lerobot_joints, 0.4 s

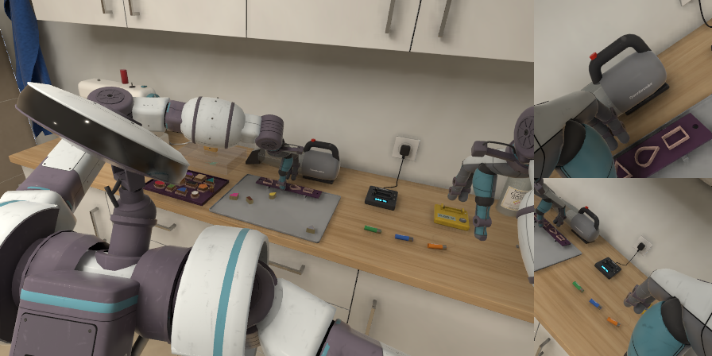R joints -29 68 113 117 99 -98 6, 384 -633 234, 0 0 -100, 100 0 0, 119, tips 21 -14 152, 30 130 154, 6 130 155. L joints 143 10 -101 93 68 -68 76, 783 -215 44, 4 -1 -100, -97 25 -4, 56, tips 22 -20 153, 34 -96 155, 9 -97 154. Torso joints 281. Base. Camera -274 -297 623, 87 13 -48, 16 -99 3
{"right_j1.pos": -29.3, "right_j2.pos": 68.1, "right_j3.pos": 112.9, "right_j4.pos": 116.7, "right_j5.pos": 99.3, "right_j6.pos": -98.0, "right_j7.pos": 6.4, "right_grip.pos": 100, "right_thumb_x.pos": 21.3, "right_thumb_y.pos": -13.6, "right_thumb_z.pos": 151.9, "right_index_x.pos": 30.0, "right_index_y.pos": 129.6, "right_index_z.pos": 153.6, "right_middle_x.pos": 5.7, "right_middle_y.pos": 130.2, "right_middle_z.pos": 154.5, "left_j1.pos": 143.0, "left_j2.pos": 10.2, "left_j3.pos": -101.4, "left_j4.pos": 93.1, "left_j5.pos": 67.9, "left_j6.pos": -67.8, "left_j7.pos": 76.1, "left_grip.pos": 47, "left_thumb_x.pos": 21.5, "left_thumb_y.pos": -19.8, "left_thumb_z.pos": 153.4, "left_index_x.pos": 33.6, "left_index_y.pos": -96.0, "left_index_z.pos": 154.8, "left_middle_x.pos": 9.1, "left_middle_y.pos": -96.5, "left_middle_z.pos": 154.2, "t1.pos": 280.7, "forward.pos": 0.0, "left.pos": 0.0, "turn_left.pos": 0.0}

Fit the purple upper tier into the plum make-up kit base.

{"right_j1.pos": -29.3, "right_j2.pos": 68.1, "right_j3.pos": 112.9, "right_j4.pos": 116.7, "right_j5.pos": 99.3, "right_j6.pos": -98.0, "right_j7.pos": 6.4, "right_grip.pos": 100, "right_thumb_x.pos": 21.2, "right_thumb_y.pos": -13.5, "right_thumb_z.pos": 151.9, "right_index_x.pos": 30.0, "right_index_y.pos": 129.5, "right_index_z.pos": 153.6, "right_middle_x.pos": 5.7, "right_middle_y.pos": 130.2, "right_middle_z.pos": 154.5, "left_j1.pos": 141.9, "left_j2.pos": 10.3, "left_j3.pos": -101.9, "left_j4.pos": 93.6, "left_j5.pos": 65.9, "left_j6.pos": -67.0, "left_j7.pos": 76.7, "left_grip.pos": 41, "left_thumb_x.pos": 21.5, "left_thumb_y.pos": -25.8, "left_thumb_z.pos": 153.4, "left_index_x.pos": 33.6, "left_index_y.pos": -90.0, "left_index_z.pos": 154.8, "left_middle_x.pos": 9.1, "left_middle_y.pos": -91.5, "left_middle_z.pos": 154.2, "t1.pos": 280.6, "forward.pos": 0.0, "left.pos": -0.1, "turn_left.pos": 0.0}
